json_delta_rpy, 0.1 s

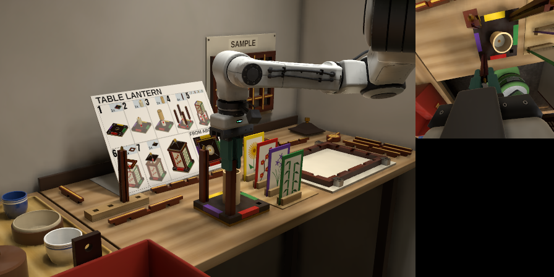R 614 -268 154, 0 0 -100, -67 -75 0, 19. Base. Camera 529 757 511, 13 -95 -28, -99 -14 0

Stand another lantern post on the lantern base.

{"arm": {"grip": 0.36}}
